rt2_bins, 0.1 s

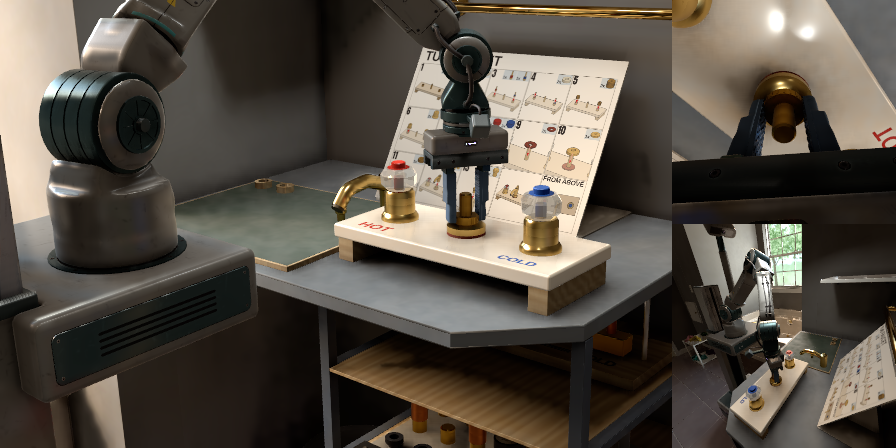R 531 -175 91, 0 0 -100, -80 59 0, 32. Base. Camera -558 -961 496, 69 66 -30, 68 -73 -4

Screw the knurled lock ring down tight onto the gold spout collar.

0 128 128 128 128 128 128 254 128 128 128
